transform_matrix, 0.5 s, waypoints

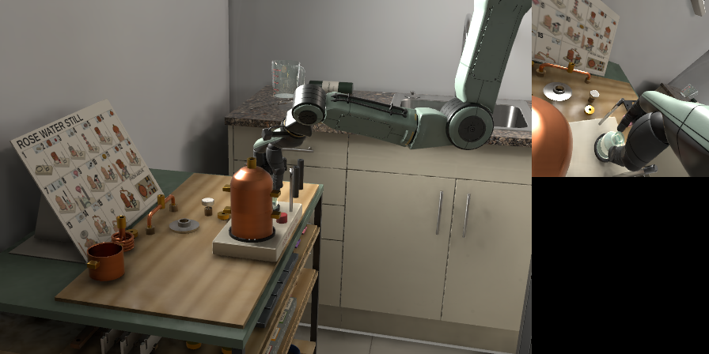R 571 22 963, 3 -2 -100, 70 -71 4, 18, tips 19 30 149, 20 82 150, 9 52 84, -13 48 78. Base. Camera 222 1445 1504, 23 -91 -33, -97 -24 1
matrix: 0.714 0.700 0.032 0.571 0.700 -0.714 -0.019 0.022 0.009 0.036 -0.999 0.963; gripper: 0.018; thumb: 0.019 0.030 0.149; index: 0.020 0.082 0.150; middle: 0.009 0.052 0.084; ring: -0.013 0.048 0.078
base: 0.000 0.000 0.000

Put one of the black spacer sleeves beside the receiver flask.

matrix: 0.714 0.700 0.032 0.571 0.700 -0.714 -0.019 0.022 0.009 0.036 -0.999 0.973; gripper: 0.017; thumb: 0.019 0.031 0.149; middle: 0.008 0.051 0.088; ring: -0.013 0.048 0.079
